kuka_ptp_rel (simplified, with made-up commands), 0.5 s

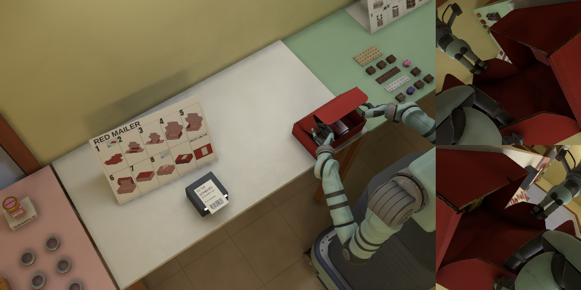R joints -3 13 -19 120 49 -37 -102, 449 -92 929, 98 2 -20, -2 100 0, 0, tips 13 34 102, 17 44 105, 2 43 104. L joints -6 10 -14 121 56 -40 -108, 446 115 930, 98 1 -20, -1 100 0, 0, tips 13 -33 103, 18 -42 104, 3 -43 103. Torso joints 291. Base. Camera -116 890 2404, 42 -26 -87, -54 -84 -1

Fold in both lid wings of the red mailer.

R: PTP_REL {A1 3.10, A2 16.40, A3 -17.94, A4 -10.13, A5 0.88, A6 42.57, A7 -22.51}
L: PTP_REL {A1 5.61, A2 23.33, A3 -23.69, A4 -9.71, A5 5.24, A6 49.57, A7 -25.71}
